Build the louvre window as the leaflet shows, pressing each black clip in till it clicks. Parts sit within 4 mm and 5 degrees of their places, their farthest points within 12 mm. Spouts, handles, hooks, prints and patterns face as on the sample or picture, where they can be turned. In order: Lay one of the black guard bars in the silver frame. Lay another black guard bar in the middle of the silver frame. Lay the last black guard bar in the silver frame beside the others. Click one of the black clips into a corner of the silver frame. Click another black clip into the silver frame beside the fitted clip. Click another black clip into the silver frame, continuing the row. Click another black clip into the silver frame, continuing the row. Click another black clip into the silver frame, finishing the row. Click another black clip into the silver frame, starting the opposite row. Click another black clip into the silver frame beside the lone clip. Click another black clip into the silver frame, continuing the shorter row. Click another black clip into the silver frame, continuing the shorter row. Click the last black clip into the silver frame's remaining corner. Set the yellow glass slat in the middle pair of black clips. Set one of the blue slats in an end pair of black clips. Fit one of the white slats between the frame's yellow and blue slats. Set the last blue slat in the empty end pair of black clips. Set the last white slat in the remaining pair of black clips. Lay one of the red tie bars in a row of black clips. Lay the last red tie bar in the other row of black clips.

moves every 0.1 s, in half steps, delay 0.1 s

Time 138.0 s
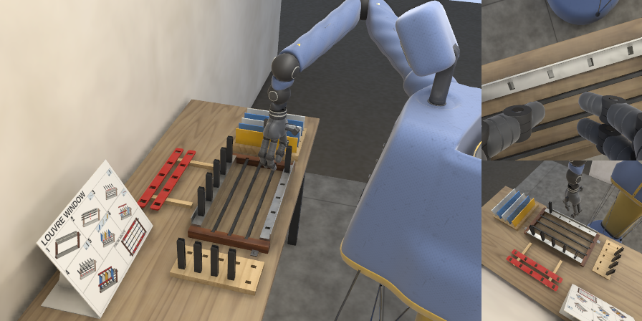C533 R534747634500600494443495418034t500471677i515527678m485528678e607622704

R462502394
R463502391501498502500
R464504393501498502500e403502441
R464504393e404500434
R464504393500498500500
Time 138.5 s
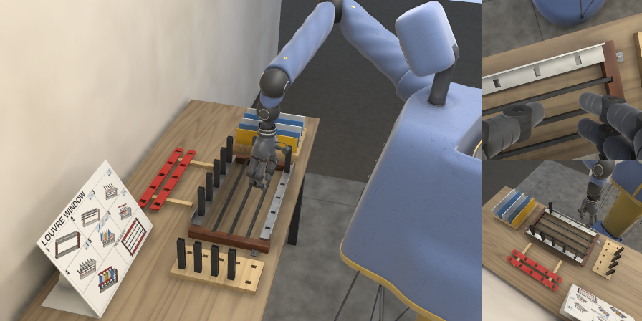C533 R524748606500600495444496417034t500471677i515527678m485528678e579621689

R463502391500498500500
R463502391501498502500e414506423
R463504391503498501500e415504417
R461504392e419510415
R464504393501498502500e426512416
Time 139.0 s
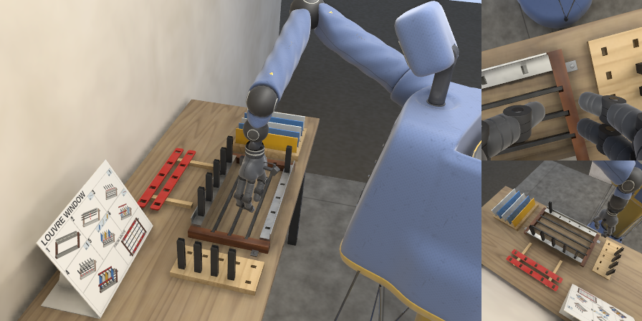C533 R514749579501600497446498416034t500471677i515527678m485528678e553621668

R465504395501496502500e432510414
R465506396503496501500e435508407
R465506399503496501500e440512409
R468510406e449514418
R472514418
